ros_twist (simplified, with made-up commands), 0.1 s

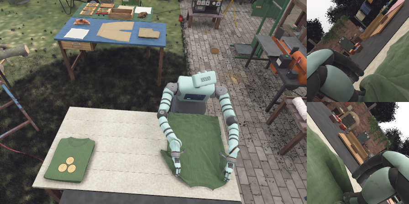R 884 -184 38, 49 -7 -87, 87 14 48, 28, tips 12 20 104, 17 60 105, 4 60 105. L 890 164 37, 46 -12 -88, -85 22 -48, 30, tips 12 -18 105, 18 -60 106, 3 -60 105. Base. Camera 1457 -371 1372, -69 -1 -73, -5 100 4

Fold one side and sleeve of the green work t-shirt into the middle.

right_twist: {linear: {x: 0.000, y: 0.001, z: 0.004}, angular: {x: 0.00, y: 0.00, z: 0.00}}
right_gripper: {position: 0.042}
right_thumb: {thumb_x: 0.000, thumb_y: -0.014, thumb_z: 0.000}
right_index: {index_x: 0.000, index_y: 0.011, index_z: 0.000}
right_middle: {middle_x: 0.000, middle_y: 0.010, middle_z: 0.000}
left_twist: {linear: {x: 0.002, y: 0.002, z: 0.004}, angular: {x: 0.00, y: 0.00, z: 0.00}}
left_gripper: {position: 0.041}
left_thumb: {thumb_x: 0.000, thumb_y: 0.000, thumb_z: 0.000}
left_index: {index_x: 0.000, index_y: -0.010, index_z: 0.000}
left_middle: {middle_x: 0.000, middle_y: -0.010, middle_z: 0.000}
cmd_vel: {linear: {x: 0.000, y: 0.000}, angular: {z: 0.00}}
